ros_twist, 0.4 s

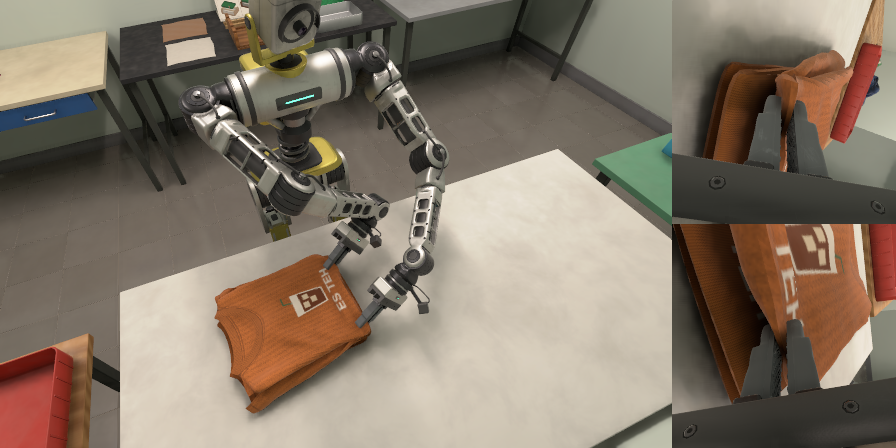R 354 -52 67, 27 -83 -49, 1 -51 86, 7. L 542 -48 66, 20 -84 -50, 1 -51 86, 7. Base. Camera 863 -233 912, -58 24 -78, 42 91 -4

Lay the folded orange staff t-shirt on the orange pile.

right_twist: {linear: {x: -0.001, y: 0.016, z: 0.002}, angular: {x: 0.15, y: 0.00, z: 0.00}}
right_gripper: {position: 0.030}
left_twist: {linear: {x: 0.000, y: 0.016, z: 0.004}, angular: {x: 0.15, y: 0.00, z: 0.00}}
left_gripper: {position: 0.030}
cmd_vel: {linear: {x: 0.000, y: 0.000}, angular: {z: 0.000}}
